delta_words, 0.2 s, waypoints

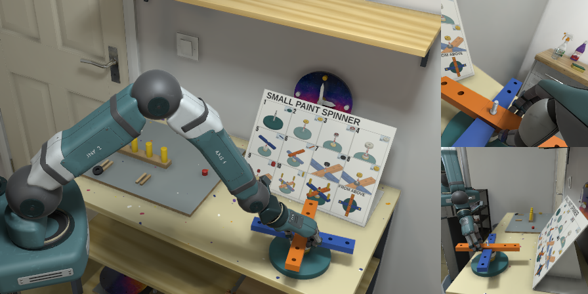R 226 1035 1067, 10 93 35, 96 -1 -27, 29, tips 16 25 124, 21 69 125, 5 69 125. Camera 1135, 1 57 82, 100 -2 0

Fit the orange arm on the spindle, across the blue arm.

R right 1 down 1 tipaway 0 close 15t504533487i499477492m500489496
